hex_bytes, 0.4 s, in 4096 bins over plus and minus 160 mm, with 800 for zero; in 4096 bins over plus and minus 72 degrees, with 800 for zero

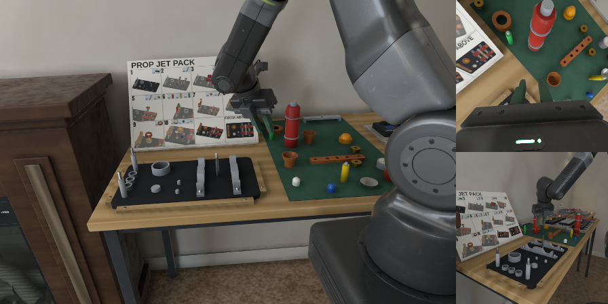R 89 322 774, 36 89 27, 82 -16 -55, 25. Camera 1229, -2 45 89, 100 4 0

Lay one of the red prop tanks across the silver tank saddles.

A2D86D88F7C1903966C52
